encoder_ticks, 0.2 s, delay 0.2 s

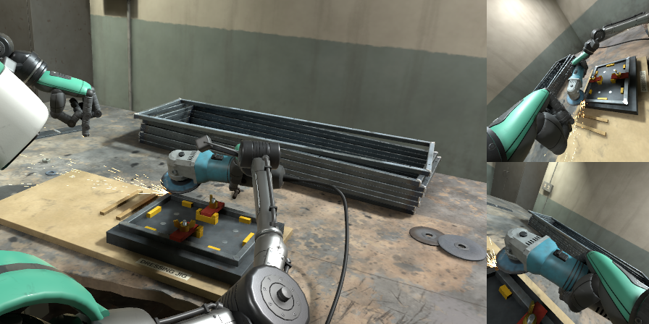R joints 95 16 -55 66 63 -47 11, 773 44 99, 23 39 -89, 79 46 40, 19, tips 18 30 121, 20 70 123, 4 58 121, -12 64 120, -27 69 109. L joints 137 83 -88 111 107 -63 -4, 560 278 205, 19 -14 -97, -79 56 -24, 0, tips 21 -44 80, 18 -45 124, 6 -44 74, -10 -40 66, -23 -38 60. Torso joints 75. Base. Camera 6 -509 500, 77 53 -35, 59 -80 7
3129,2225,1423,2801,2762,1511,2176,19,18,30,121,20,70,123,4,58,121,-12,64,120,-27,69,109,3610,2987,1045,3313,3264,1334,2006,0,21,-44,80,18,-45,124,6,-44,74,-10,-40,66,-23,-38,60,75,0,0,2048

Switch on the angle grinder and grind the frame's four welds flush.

3130,2226,1425,2805,2763,1512,2177,4,17,62,107,20,50,118,4,58,121,-12,64,120,-26,68,109,3611,2989,1045,3315,3263,1334,2006,0,21,-44,80,17,-47,124,6,-44,74,-10,-40,67,-23,-38,60,76,0,0,2048
